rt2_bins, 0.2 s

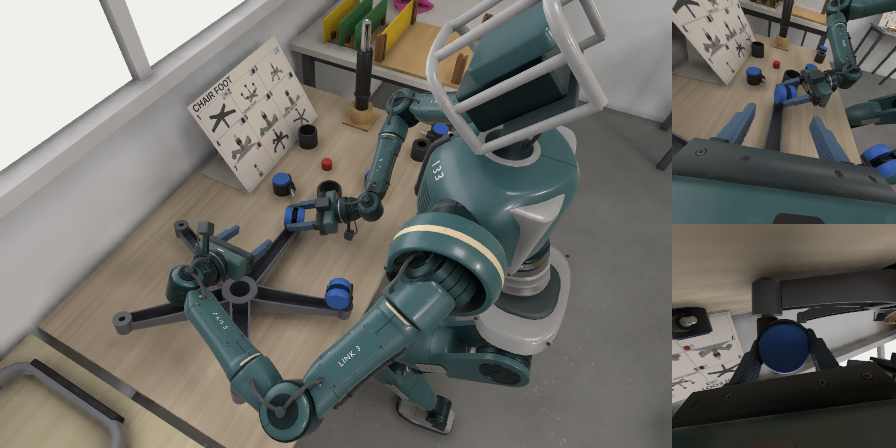R 460 37 82, 88 39 -28, -41 91 -2, 57. L 465 201 185, 1 -91 -40, -100 -1 0, 76. Base. Camera 38 607 955, 28 -54 -79, -89 -46 0

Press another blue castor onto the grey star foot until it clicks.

0 128 128 132 126 129 129 146 128 128 128 128 128 128 79 128 128 128
